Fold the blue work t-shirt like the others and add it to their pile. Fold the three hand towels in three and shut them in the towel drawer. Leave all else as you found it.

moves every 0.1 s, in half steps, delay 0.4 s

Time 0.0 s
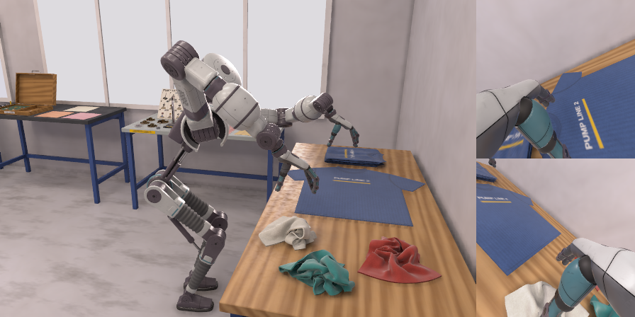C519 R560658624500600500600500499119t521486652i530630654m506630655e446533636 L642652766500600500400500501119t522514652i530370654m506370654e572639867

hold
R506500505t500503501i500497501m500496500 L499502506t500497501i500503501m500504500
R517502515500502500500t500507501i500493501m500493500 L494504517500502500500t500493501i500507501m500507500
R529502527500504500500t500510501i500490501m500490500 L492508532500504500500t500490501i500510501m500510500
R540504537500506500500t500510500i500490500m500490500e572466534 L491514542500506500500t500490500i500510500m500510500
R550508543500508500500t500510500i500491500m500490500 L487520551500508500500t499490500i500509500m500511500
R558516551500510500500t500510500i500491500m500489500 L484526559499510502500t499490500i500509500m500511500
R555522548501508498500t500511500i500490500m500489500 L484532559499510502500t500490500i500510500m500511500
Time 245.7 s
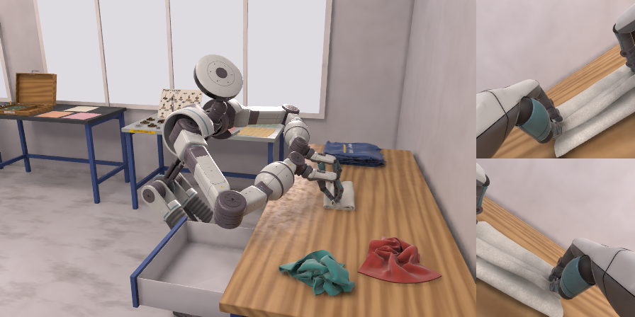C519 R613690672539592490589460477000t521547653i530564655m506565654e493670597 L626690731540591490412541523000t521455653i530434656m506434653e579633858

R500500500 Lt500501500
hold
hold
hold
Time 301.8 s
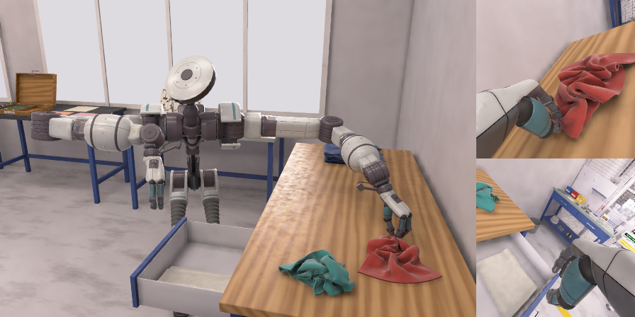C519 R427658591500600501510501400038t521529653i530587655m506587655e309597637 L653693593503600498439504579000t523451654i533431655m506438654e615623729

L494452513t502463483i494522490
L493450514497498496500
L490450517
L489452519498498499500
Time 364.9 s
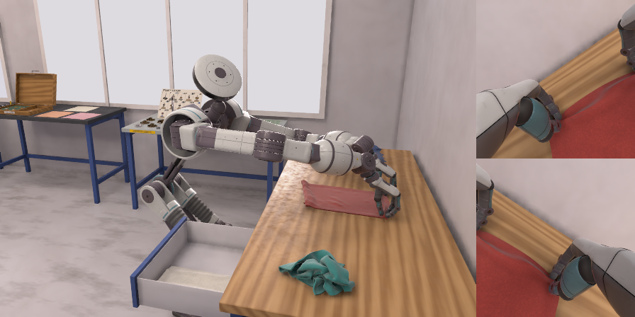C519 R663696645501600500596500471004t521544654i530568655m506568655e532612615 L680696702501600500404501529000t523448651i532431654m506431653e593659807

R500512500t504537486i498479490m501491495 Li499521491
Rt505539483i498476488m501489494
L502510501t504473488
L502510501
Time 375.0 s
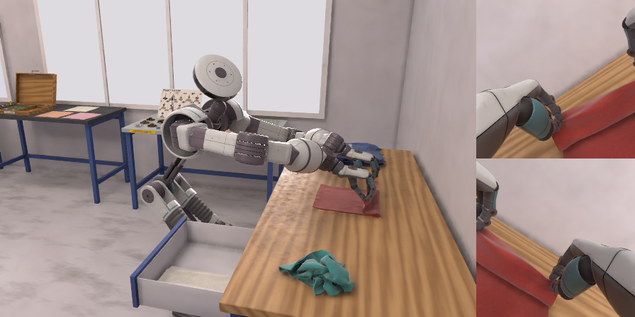C519 R644680653536592488587462470000t519547653i529566655m505565654e514609598 L666680709537592487413539530000t522447651i534435653m506432653e584663832

R513496495501500503500 L512496497501500503500
R491504500500500504500 L492502503503500504500
R474508508502500505500 L474508508502500505500
R461514513504500506500 L463514513501500507500
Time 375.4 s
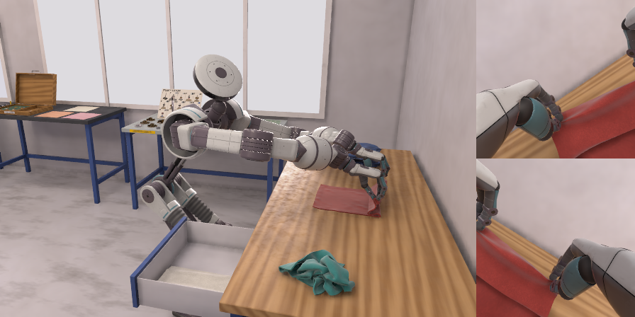C519 R655677650532594489589466469000t519546653i529566655m505565654e519606603 L676677705532594488411535530000t522447651i534435653m506432653e589659823

R456518513503500508500e487494490 L459518516503500508500
R461522513503500508500 L461522513503500508500
R468520512503500508500 L466524511503500508500
R472528509502500510500 L472526509503500508500
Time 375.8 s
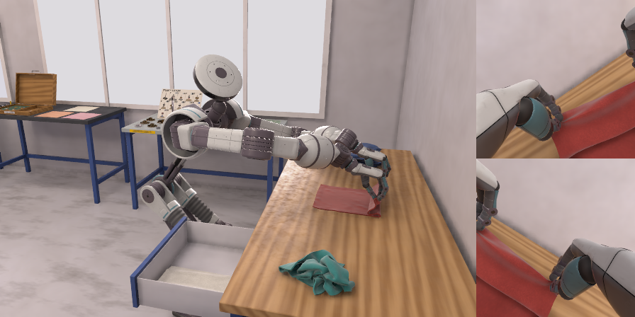C519 R653678650530595490590469469000t519546653i529566655m505565654e519606603 L675678706530595490410531531000t522447651i534435653m506432653e588659824

R474526508502500510500 L476526509503500508500
R477526507503500508500 L478526510503500508500
R481522507502500505500e500498500 L481524507503500508500
R484520506502500505500e500498500 L485520504e500502504
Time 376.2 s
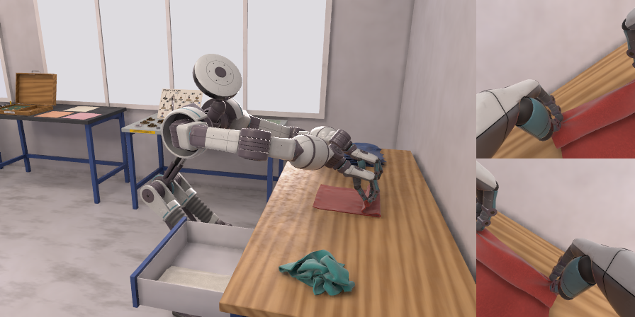C519 R643683653524597492591475468000t520546653i529566655m505565654e516606600 L665683709524597491409525531000t522447651i534435653m506432653e586661829

R488518503502500505500 L488518503502500505500e500498504
R493514501500500504500 L492512503e499500502
R495510502 L495510502501500503500e499500502
hold
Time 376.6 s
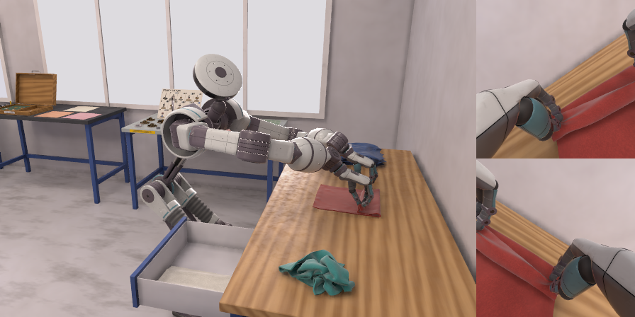C519 R639688655519598494593480468000t520546653i529566655m505565654e515607600 L661688711519598493407521532000t522447651i534435653m506432653e585662830

R498502499
hold
hold
R503492499 L500494500
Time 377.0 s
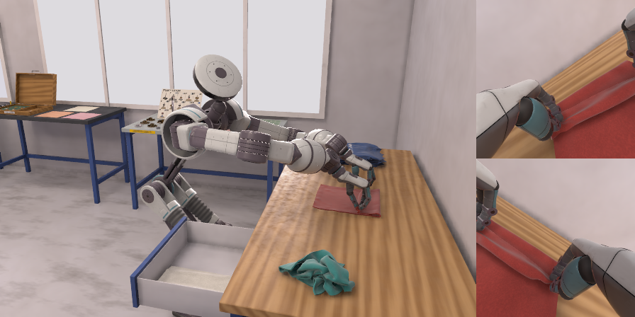C519 R637691656517598494593482468000t520546653i529566655m505565654e516608599 L659692711517598494407518532000t522447651i534435653m506432653e585662831

R504484500 L502484501
R505474498501500498500 L504472500499500497500
R509466495499500497500 L507466499
R514460493497498496500 L511460496500500496500
R520456494498498495500e502476505 L516456494500500496500
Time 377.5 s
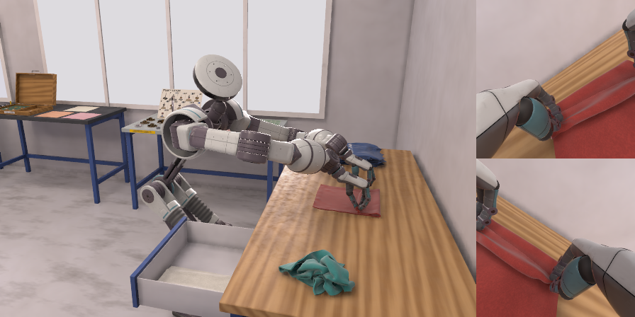C519 R637690656517598494593482468000t520546653i529566655m505565654e515607599 L659691711517598494407518532000t522447651i534435653m506432653e585661831

R523460493500500496500 L519460493498500495500
R526462492498500495500 L520464494498500495500
R528472493498500495500 L523472493498500495500
R531476490498500495500 L528474491498498495500e509486486
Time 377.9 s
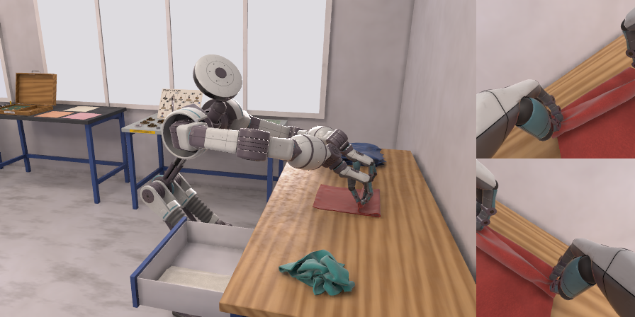C519 R639683655519598493593480469000t520546653i529566655m505565654e515604600 L661683711519598493407520532000t522447651i534435653m506432653e587659829

R535480487498500495500 L536478490498498495500e510486483
R540480486498500495500 L540480486498500495500e511488481
R544484485498500495500 L544486485500500496500e512494475
R549484485498500495500 L549486485499500493500e511494472
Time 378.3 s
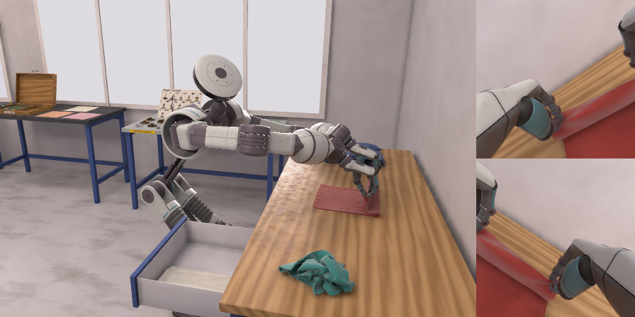C519 R645675653522597492592476469000t520546653i529566655m505565654e516602601 L665675709523597492408524531000t522447651i534435653m506432653e588657827

R547490484498500495500 L549490485
R545494484499500493500 L547494484498500495500
R547504484e522514519 L547502484498500495500
R550512484500500496500e523514522 L547510484498500495500
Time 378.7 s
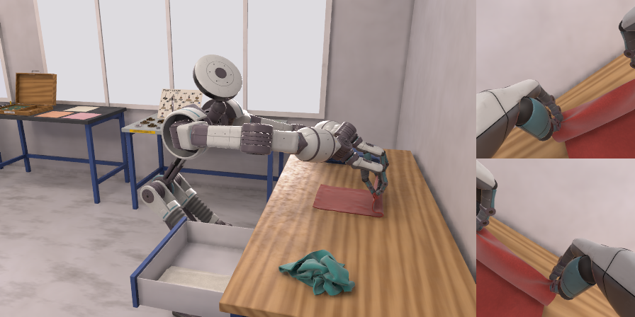C519 R655671650526596491591473469000t520546653i529566655m505565654e520601605 L675671706526596492409527531000t522447651i534435653m506432653e591655821

R550520484498500495500e527520523 L550520484498500495500
R547528484e526524525 L549528485e505508471
R542530486497500496500e523526522 L542532486500500496500e500506476
R531524490498500495500e515522516 L530522492498500495500
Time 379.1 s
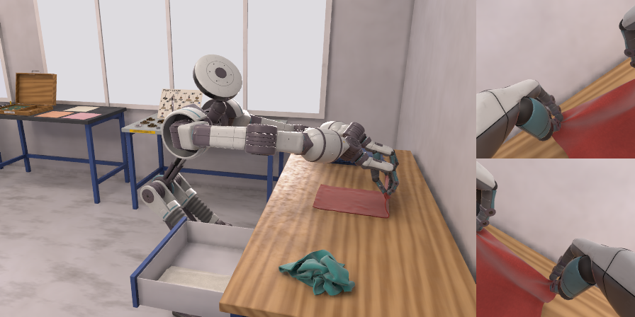C519 R664670647528595491590470469000t519546653i529566655m505565654e524603608 L684670703528595491410530530000t522447651i534435653m506432653e592654816

R505524498 L505526498498500495500
R485518504498500495500 L487516505498500495500
R464512510498500495500 L465512513498500495500
R450510516500500496500 L450510516
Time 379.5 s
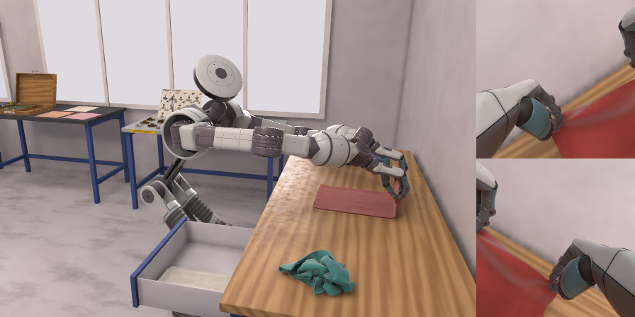C519 R675676643531595489590468470000t519546653i529566655m505565654e530609614 L695676699531595490410532530000t522447651i534435653m506432653e594656809

R446508517e471498469 L445512518
R448510517e474490475 L448508517
R451508515500500504500 L452508517501500503500
R453508516501500507500 L454508514502500505500e491498529
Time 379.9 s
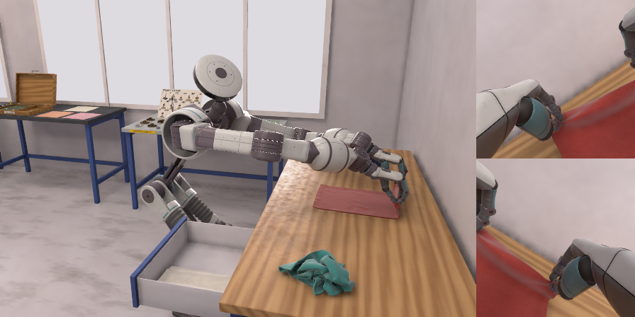C519 R671680644534593489589465470000t519547653i529566655m505565654e526611609 L691680700534593489412536530000t522447651i534435653m506432653e591660815

R454506514501500507500 L454508514504500506500
R456508515501500507500 L454506514503500508500
R456510513503500508500 L456508515503500508500
R458510514503500508500e487490490 L460510514503500508500
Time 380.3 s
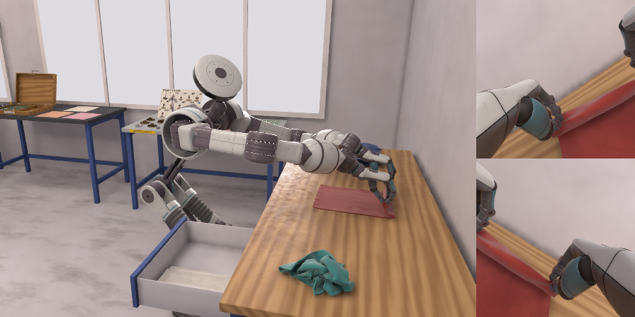C519 R660681648533594489589465470000t519547653i529566655m505565654e521610604 L680681704534593488411536530000t522447651i534435653m506432653e588662822

R461516513504500511500 L461516513504500511500
R464520512505500513500 L463520513505500513500
R469522510503500512500 L468522512503500512500
R472522509504500511500 L473522510504500511500e498496510
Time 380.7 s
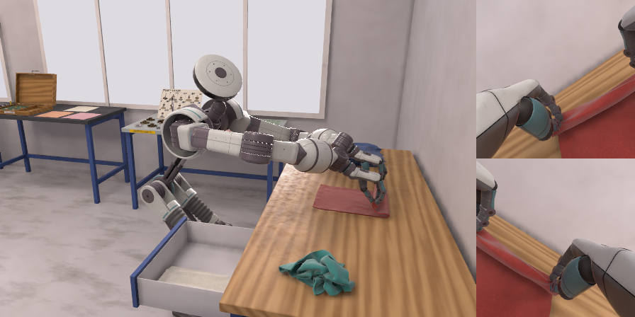C519 R651683651530595490590469470000t519546653i529566655m505565654e518609602 L671683707530595490410532530000t522447651i534435653m506432653e587662826

R477522507502500510500 L479520508504500511500
R482518505501500507500 L482516505503500508500
R487514505502500505500 L488514503502500505500
R492510503502500505500e498494499 L492510503
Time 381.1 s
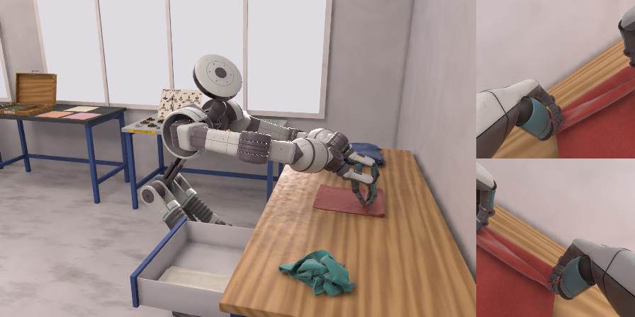C519 R642688654521597493592477469000t520546653i529566655m505565654e516609600 L662688710522597493408523531000t522447651i534435653m506432653e585662830

R495504502 L496504503501500503500
L499502502
hold
hold
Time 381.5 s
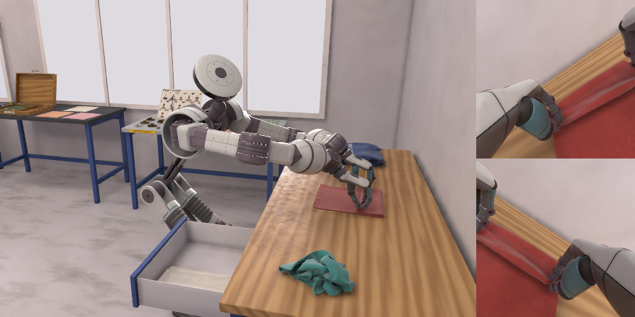C519 R638691655517598494593482468000t520546653i529566655m505565654e515610599 L658691711517598494407518531000t522447651i534435653m506432653e585663831

Rt506536484i499475489m501490495 Lt504474488
Rt505525490i500485493m501497497 Lt502484493i495510495m500503498
Rt502502497i500508500m501510500 Lt500506500i497495500m500492500
Rt501487500i499518501m501514500 Lt500521502i497482501m500484501
Rt501483500i499520500m500518501 Lt501524502i498481501m500484501
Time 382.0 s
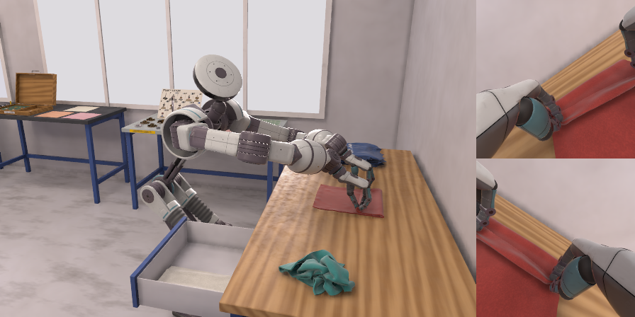C519 R637692656516599495593483468000t520546653i530566655m505565654e516609599 L658692712516599495407517531000t522447651i534435653m506432653e585663831

Rt500484501i500514499 Lt500517502m500490501
Rt500494501i500504499 Lt500506501i499495501m500497501
Rt500499500m500501500
Li500501500m500501500
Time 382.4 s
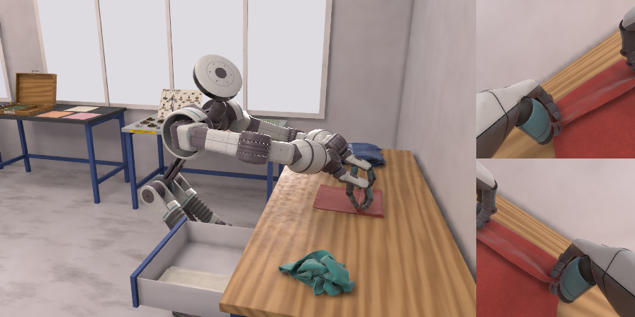C519 R637692655516599495593483468023t521537653i530581656m506579654e516609599 L658692712516599495407517531025t522464652i530419654m506417654e585663831

R497500501501500503500 L497500501501500503500
R495500502503500508500 L495500502503500508500
R492500503503500512500 L490502502503500512500
R489502504504500515500 L488502501504500515500
R489502504505500518500 L489502504505500518500
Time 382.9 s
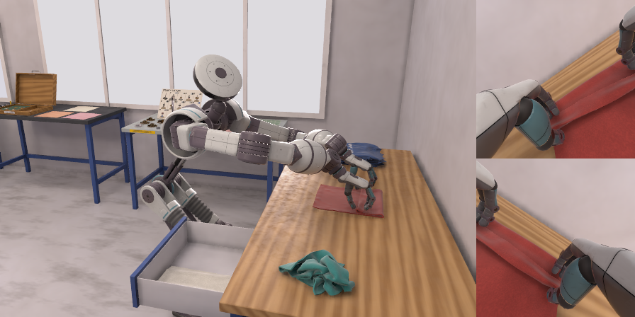C519 R637692655516599495593483468034t521531653i530585655m506586654e516609599 L658692712516599495407517531035t522470653i529414655m506414655e585663831

R488500503505500518500e506486507 L489500504505500518500
R487500505505500513500e504484506 L487500505507500514500
R487500505504500511500 L484500506504500511500
R485500504503500508500 L485500504501500507500
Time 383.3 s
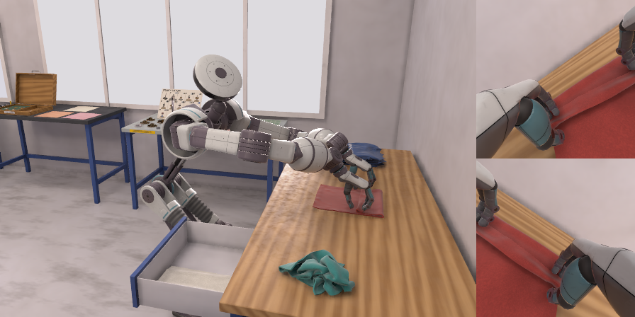C519 R635692656506600498595494468034t521531653i530585655m506585654e517607601 L655692712506600498405507532035t522470653i529415655m506415655e586661829

R482504505502500505500 L484504506502500505500
R485500504501500503500 L487500505503500504500
R485500504503500504500 L485500504503500504500
R484500506502500505500 L484502506500500504500
